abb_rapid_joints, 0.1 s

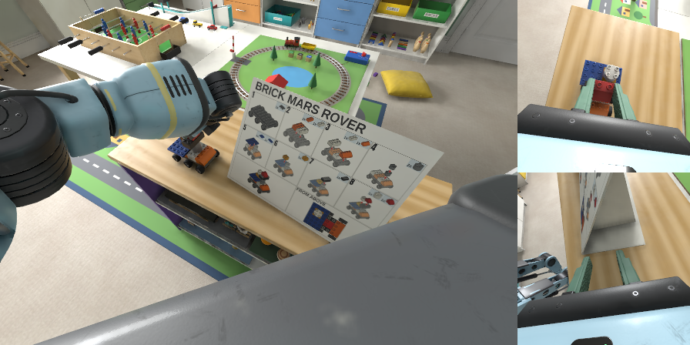R joints 98 138 -113 141 -51 29 -80, 210 -398 127, 56 48 -68, 65 -76 -1, 41. L joints 119 -7 -116 58 -112 84 114, 651 34 134, 48 44 -76, 68 -73 0, 30. Torso joints 411. Base. Camera 177 -22 546, 55 -17 -82, -30 -95 0
T_ROB_R: MoveAbsJ [97.9,137.8,-113.3,140.7,-51.1,28.9,-80.3], vmax, fine, tool0;
T_ROB_R: g_MoveTo 41.4;
T_ROB_L: MoveAbsJ [119.5,-7.1,-115.9,58.2,-111.9,83.7,113.5], vmax, fine, tool0;
T_ROB_L: g_MoveTo 30.4;
Set_torso [410.8];
Set_base [0.0,0.0,0.0];

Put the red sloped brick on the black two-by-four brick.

T_ROB_R: MoveAbsJ [97.7,137.4,-112.7,140.8,-51.1,28.7,-79.7], vmax, fine, tool0;
T_ROB_L: MoveAbsJ [118.0,-7.2,-116.3,57.2,-111.7,82.3,113.2], vmax, fine, tool0;
T_ROB_L: g_MoveTo 0.0;
Set_torso [409.6];
Set_base [0.2,0.1,0.0];
